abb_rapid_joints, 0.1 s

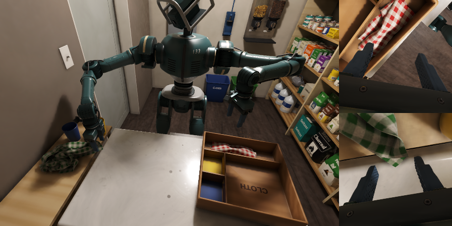R joints 72 57 -84 82 -98 81 -69, 496 -374 888, -2 0 -100, -100 -6 2, 60. L joints 106 63 -99 118 -81 92 -10, 391 262 1053, 0 0 -100, -90 -43 0, 69. Torso joints 434. Base. Camera 1021 48 1535, -79 -10 -61, -15 99 2
T_ROB_R: MoveAbsJ [71.8,57.3,-83.9,81.9,-98.0,80.6,-68.6], vmax, fine, tool0;
T_ROB_R: g_MoveTo 59.8;
T_ROB_L: MoveAbsJ [105.9,62.8,-98.7,118.3,-80.9,91.7,-9.7], vmax, fine, tool0;
T_ROB_L: g_MoveTo 69.5;
Set_torso [434.3];
Set_base [0.0,0.0,0.0];

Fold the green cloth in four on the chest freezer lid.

T_ROB_R: MoveAbsJ [69.7,56.3,-84.4,80.2,-98.9,78.1,-69.1], vmax, fine, tool0;
T_ROB_L: MoveAbsJ [105.9,62.8,-98.7,118.3,-80.9,91.6,-9.7], vmax, fine, tool0;
